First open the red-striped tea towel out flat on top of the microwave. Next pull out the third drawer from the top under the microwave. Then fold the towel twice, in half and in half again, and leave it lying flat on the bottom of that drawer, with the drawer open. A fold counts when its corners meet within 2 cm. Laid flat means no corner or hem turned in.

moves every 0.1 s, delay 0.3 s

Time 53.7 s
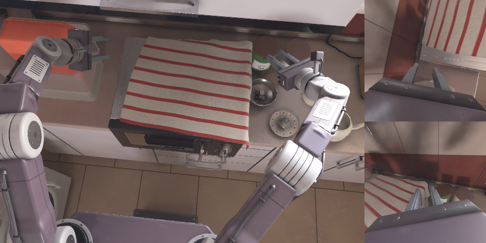C571 R575711376466553578590495543028e560657274 L438711384534576555492561421045e421636285

R499491464500482492500 L492490470493493489500
R499493462501483492500 L492492468492492489500
R499494460502484491503 L492493466491492489503
R498496458504484491500 L492494463491491488500
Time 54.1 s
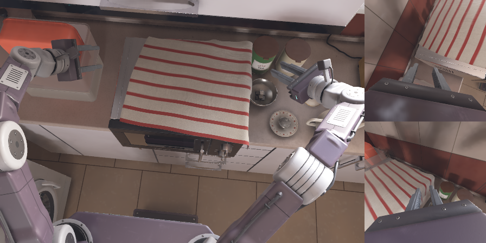C571 R575707363457558569578486561028e563653269 L435707373541575552508554416045e418629278

R496498456506485491506 L492496462491490488504
R495500456507487492500 L493499461491490488500
R495501456508489492503 L493501461491490488503
R495503457509490492500 L494502461491490488500
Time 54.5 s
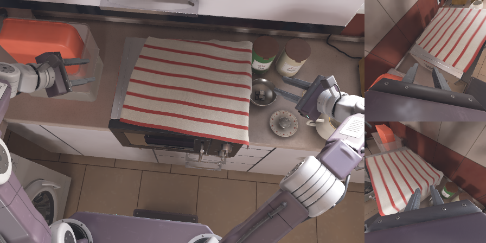C571 R575705345449563559557472578034e564647263 L430704358547573549530539413050e415624269

R495504457510490491500 L494502461491490488500
R496504457509490491500 L494502461491490488500
R495503457509491491505 L495502461490490488505
R495503457509491492500 L495502461490490488500
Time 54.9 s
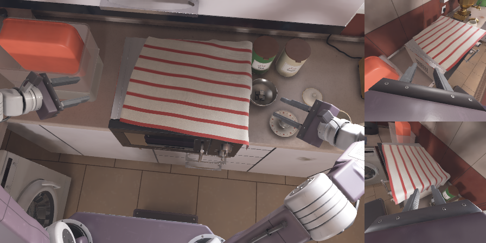C571 R572705327448561560540456580037e562636253 L426704342553570548549522415052e413619260

R495504457509490492500 L494503461490491488500
R496504460509491492500 L494503463490492489500
R496503464508492492503 L495502467491492490500
R497503472506494494500 L497502474493494492500
